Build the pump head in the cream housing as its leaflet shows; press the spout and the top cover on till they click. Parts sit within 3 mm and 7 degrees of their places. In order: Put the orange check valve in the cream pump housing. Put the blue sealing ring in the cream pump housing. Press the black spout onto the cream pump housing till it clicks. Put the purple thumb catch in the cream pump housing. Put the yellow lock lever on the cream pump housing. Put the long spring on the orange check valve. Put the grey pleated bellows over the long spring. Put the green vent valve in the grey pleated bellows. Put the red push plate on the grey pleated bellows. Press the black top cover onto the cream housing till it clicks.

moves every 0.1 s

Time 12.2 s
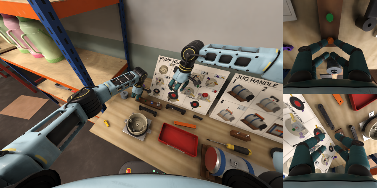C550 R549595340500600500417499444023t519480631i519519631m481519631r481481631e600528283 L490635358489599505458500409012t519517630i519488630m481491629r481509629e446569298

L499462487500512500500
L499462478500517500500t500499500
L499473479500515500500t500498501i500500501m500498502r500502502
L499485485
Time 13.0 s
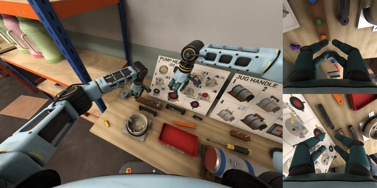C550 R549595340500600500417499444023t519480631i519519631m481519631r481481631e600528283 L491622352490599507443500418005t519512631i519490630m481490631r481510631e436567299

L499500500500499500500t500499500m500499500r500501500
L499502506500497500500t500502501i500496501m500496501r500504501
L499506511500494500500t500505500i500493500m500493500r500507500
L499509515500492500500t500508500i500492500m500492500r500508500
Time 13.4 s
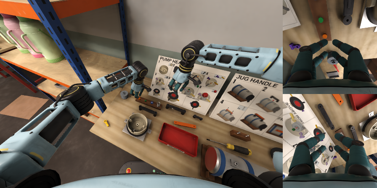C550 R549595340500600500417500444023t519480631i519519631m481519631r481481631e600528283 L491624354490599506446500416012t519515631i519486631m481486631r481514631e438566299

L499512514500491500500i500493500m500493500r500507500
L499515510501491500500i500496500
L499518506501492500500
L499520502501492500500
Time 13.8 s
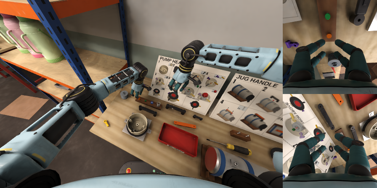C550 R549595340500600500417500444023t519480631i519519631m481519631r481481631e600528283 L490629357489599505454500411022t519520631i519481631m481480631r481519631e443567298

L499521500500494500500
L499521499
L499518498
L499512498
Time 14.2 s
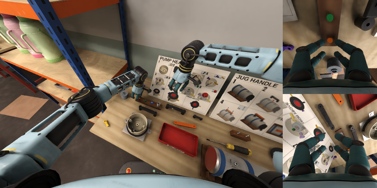C550 R549595340500600500417500444023t519480631i519519631m481519631r481481631e600528283 L491634358489599505458499409023t519520631i519481631m481480631r481520631e447569297

hold
hold
Lt500495500i500505500m500506500r500494500
hold
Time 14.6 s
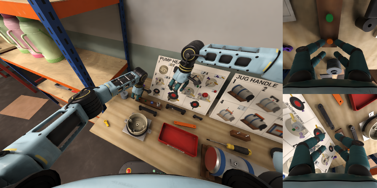C550 R549595340500600500417500444023t519480631i519519631m481519631r481481631e600528284 L490636358489599505458500409020t519518631i519482631m481482631r481517631e447570297

Lt500497500m500506500r500494500
Lt500502500i500505500m500506500r500494500
Li500505500
Lt500498499i500503499m500503499r500497499
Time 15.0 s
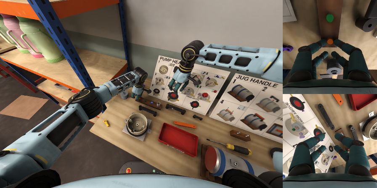C550 R549595340500600500417499444023t519480631i519519631m481519631r481481631e600528283 L491636358489599505458500409016t519518631i519485631m481488631r481512631e447570297

Lt500494499i500505498m500504498r500496498
hold
hold
Lr500498499
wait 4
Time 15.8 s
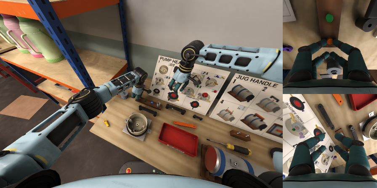C550 R549595340500600500417499444023t519480631i519519631m481519631r481481631e600528283 L490636358489599505458500409012t519514631i519486631m481492630r481507629e447570297

L499492499
L499482498
L499470494501505500500
L499462487500511500500
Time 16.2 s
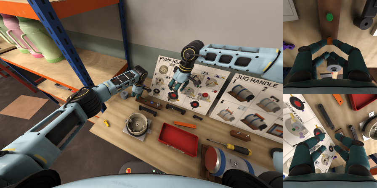C551 R549595340500600500417499444023t519480631i519519631m481519631r481481631e600528283 L490633358489599505458500409012t519514631i519486631m481492630r481507629e445569298

L500461477500518500500
L500465467500522500500e467493502
L500473459500525500500
L499480454499526500500
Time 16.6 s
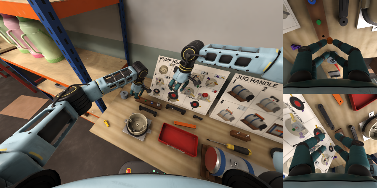C550 R549595340499600500417499444023t519480631i519519631m481519631r481481631e600528283 L491622351490599508442501418012t519514631i519486631m481492630r481507629e434567298

L499486451498526500500
L500490450498526500500
L500493449499526501500
L501495449499526501500
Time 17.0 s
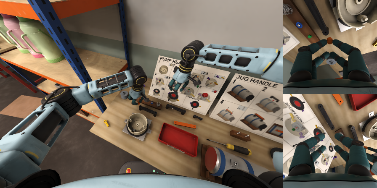C550 R549595340499600500417499444023t519480631i519519631m481519631r481481631e600528283 L491617336493599510422501438012t519514631i519486631m481492630r481507629e425568297

L501498448499526501500
L501502449498526500500
L501509450498526500500e485505494
L500516454499525500500
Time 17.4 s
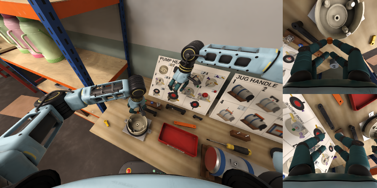C550 R549595340499600500417499444023t519480631i519519631m481519631r481481631e600528284 L491617319496599512406500465012t519514631i519486631m481492630r481507629e420570295

L500525463499524500500
L500530473499521500500
L500525484499514500500
L500515491499508500500
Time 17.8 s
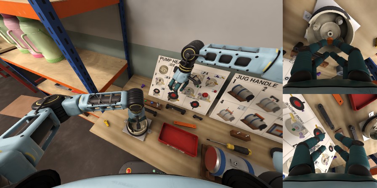C550 R549595340500600500417499444023t519480631i519519631m481519631r481481631e600528284 L492625310499599512401500488012t519514631i519486631m481492630r481507629e417572293

hold
hold
hold
hold
L500502501500500503500
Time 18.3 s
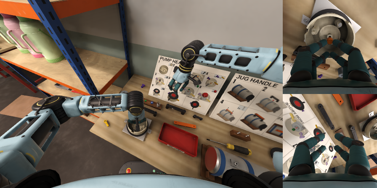C550 R549595340500600500417500444023t519480631i519519631m481519631r481481631e600528284 L492627309499599512400500491012t519514631i519486631m481492630r481507629e417573293

L500505502500500506500
L501508502500500506500
L500509501
L500509500500500502500
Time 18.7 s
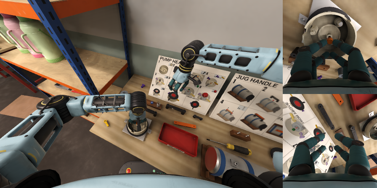C550 R549595340500600500417500444023t519480631i519519631m481519631r481481631e600528284 L492629310493599512401494491012t519514631i519486631m481492630r481507629e420573293

L499509499
hold
hold
hold
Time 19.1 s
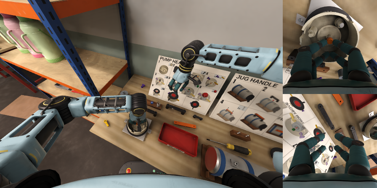C550 R549595340500600500417500444023t519480631i519519631m481519631r481481631e600528284 L492631310493599511401494491012t519514631i519486631m481492630r481507629e420574293

hold
L499502499
L499504499i500504499m500501500
L499505499t500499500i500501500
Lt500501500i500499500m500499500r500501500
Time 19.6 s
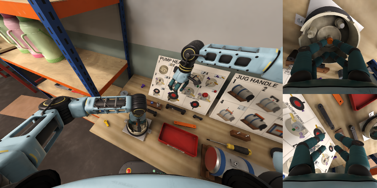C550 R549595340500600500417499444023t519480631i519519631m481519631r481481631e600528284 L492632310493599511401494491012t519514631i519486631m481492630r481507629e420575293

L500501499t500503500i500497500m500496500r500504500
Lt500504500i500497500
Lt500503500
Lt500501500i500499500m500495501r500505501
